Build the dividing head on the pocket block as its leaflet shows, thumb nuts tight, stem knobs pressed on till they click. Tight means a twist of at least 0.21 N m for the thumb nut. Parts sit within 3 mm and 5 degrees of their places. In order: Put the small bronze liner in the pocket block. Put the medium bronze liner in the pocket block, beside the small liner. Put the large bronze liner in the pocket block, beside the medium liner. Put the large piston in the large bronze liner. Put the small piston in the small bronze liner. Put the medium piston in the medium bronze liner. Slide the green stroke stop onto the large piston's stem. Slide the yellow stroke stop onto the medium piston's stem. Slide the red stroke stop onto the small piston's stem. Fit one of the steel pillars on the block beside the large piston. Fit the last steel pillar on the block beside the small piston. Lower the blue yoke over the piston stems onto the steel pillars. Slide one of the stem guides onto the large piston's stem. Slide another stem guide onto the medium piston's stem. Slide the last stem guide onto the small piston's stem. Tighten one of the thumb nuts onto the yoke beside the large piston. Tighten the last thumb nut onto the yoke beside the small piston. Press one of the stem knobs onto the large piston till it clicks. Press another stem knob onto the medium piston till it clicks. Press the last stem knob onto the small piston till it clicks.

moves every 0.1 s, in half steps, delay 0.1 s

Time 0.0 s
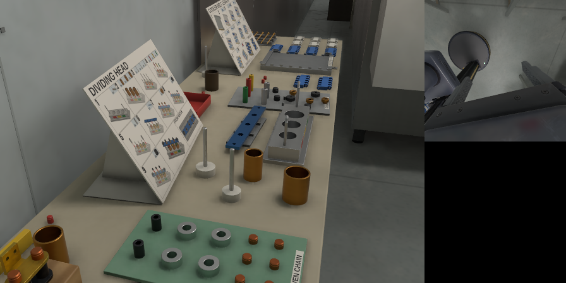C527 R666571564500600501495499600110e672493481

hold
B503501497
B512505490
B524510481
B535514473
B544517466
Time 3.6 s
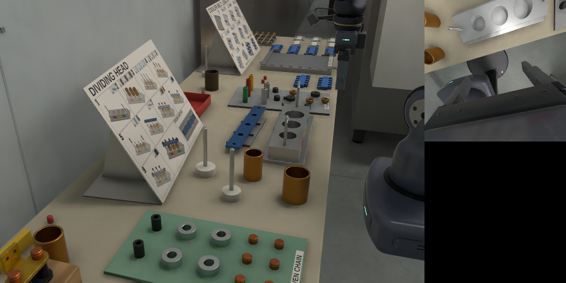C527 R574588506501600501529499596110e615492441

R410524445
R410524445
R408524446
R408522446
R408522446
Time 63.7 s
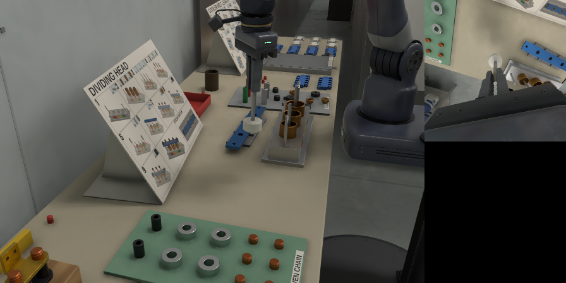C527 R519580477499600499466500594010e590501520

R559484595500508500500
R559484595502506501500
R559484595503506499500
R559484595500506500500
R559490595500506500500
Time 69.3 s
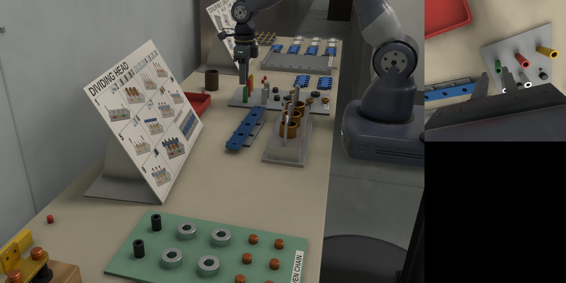C527 R522618594501600500529500596032e581506564

hold
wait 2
R503498499
R504498498
hold
hold
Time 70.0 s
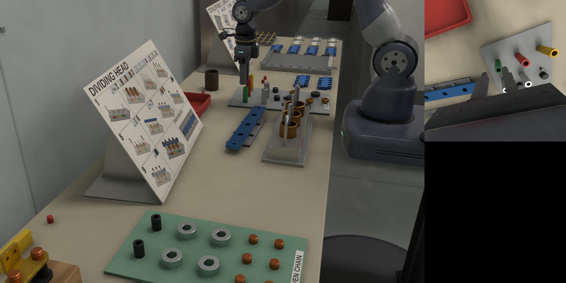C527 R523618593500600500530500596032e582505564

hold
R506512506
R511526509
R510530507
R505526503
R503516499
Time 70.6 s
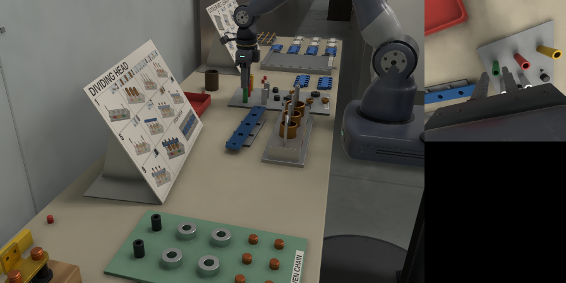C527 R524622594500600500530500596032e580507565

hold
hold
R502498501500500500478
hold
hold
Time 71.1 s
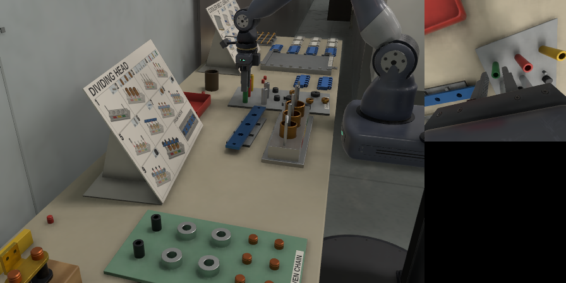C527 R524624594500600500530500596028e579507566

hold
R502496501
R503480499
R503460499
R506436492500498500500
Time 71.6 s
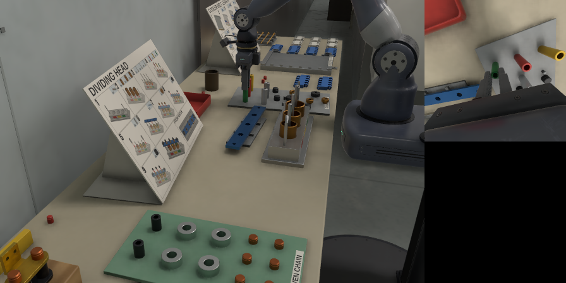C527 R524622595500600500530500596017e580507565

R511416483
R523412469500496500500
R533422454
R542436437500494500500
R549450427500492500500
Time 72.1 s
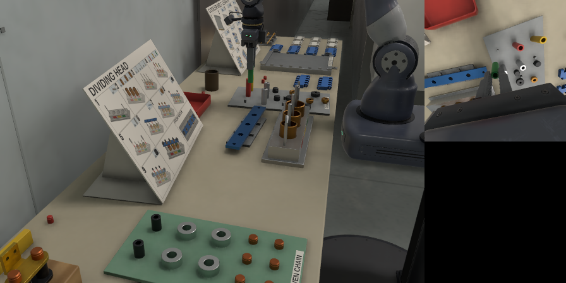C527 R528602588500600501527499596017e594498557

R554462423497492501500
R555468421497492501500
R553472420498492499500
R554472418498492499500
R555472421500492500500
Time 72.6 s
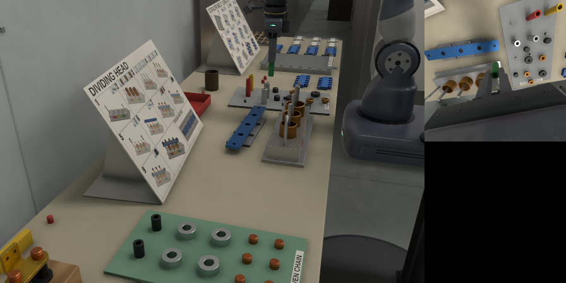C527 R542591567499600500520500598017e615492545

R554472423500492500500
R545476432498492499500
R537482445498494499500
R523496465498496499500
R511508483
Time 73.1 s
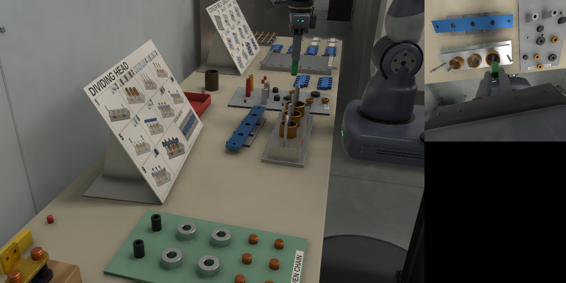C527 R556584547499600501513499599017e634492542

R503508495
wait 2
R499500502
hold
R499500502
R498500503
hold
